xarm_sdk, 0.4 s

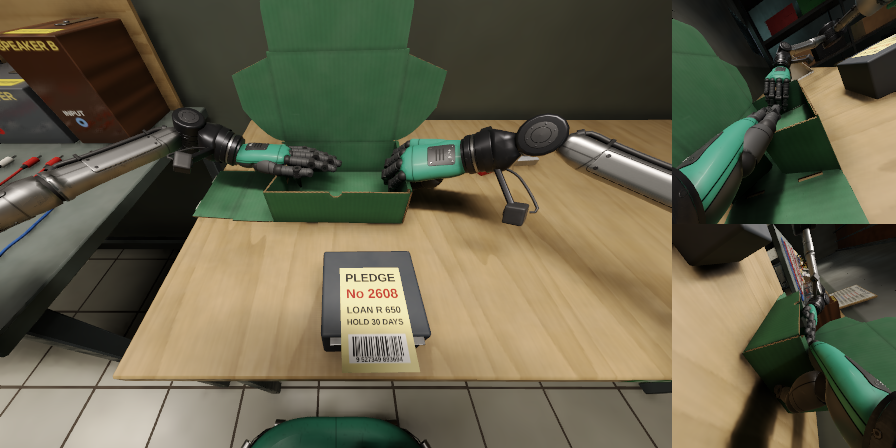R 591 -128 32, 49 19 -85, -3 98 20, 3, tips 15 38 123, 21 55 125, 5 57 125, -13 59 122, -27 62 109. L 593 81 12, -15 -46 -88, -11 89 -45, 28, tips 49 -106 74, 27 -143 97, 4 -153 102, -18 -145 98, -40 -123 85. Base. Head 0 30. Camera 234 -1 334, 65 0 -76, 0 -100 0
right.set_servo_cartesian([590.9, -128.1, 31.9, 166.5, 28.8, 175.2])
right.set_gripper_position(30)
right.move_thumb(15.0, 37.8, 123.4)
right.move_index(20.9, 55.3, 125.0)
right.move_middle(4.6, 57.1, 124.8)
right.move_ring(-12.7, 58.7, 121.5)
right.move_little(-26.9, 61.8, 109.5)
left.set_servo_cartesian([593.2, 81.0, 11.6, -153.1, -10.3, -178.3])
left.set_gripper_position(244)
left.move_thumb(49.3, -105.6, 73.9)
left.move_index(27.0, -143.4, 97.2)
left.move_middle(3.9, -152.9, 102.2)
left.move_ring(-17.5, -144.7, 97.5)
left.move_little(-40.3, -122.5, 84.6)
base.move(0.0, 0.0, 0.0)
head.move(0.0, 29.7)

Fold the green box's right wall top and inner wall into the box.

right.set_servo_cartesian([594.1, -126.5, 17.6, 169.2, 33.5, 178.4])
right.set_gripper_position(0)
right.move_thumb(11.4, 63.8, 110.9)
right.move_index(20.2, 44.6, 120.5)
right.move_middle(4.5, 54.7, 123.3)
right.move_ring(-11.7, 54.7, 120.5)
right.move_little(-26.3, 58.5, 108.9)
left.set_servo_cartesian([589.6, 82.1, -9.1, -152.7, -13.2, -178.4])
left.set_gripper_position(251)
left.move_thumb(50.5, -105.2, 74.1)
left.move_index(27.1, -143.3, 97.2)
left.move_middle(3.9, -153.0, 102.0)
left.move_ring(-17.6, -144.8, 97.4)
left.move_little(-39.7, -121.5, 85.8)
base.move(0.0, -0.1, 0.0)
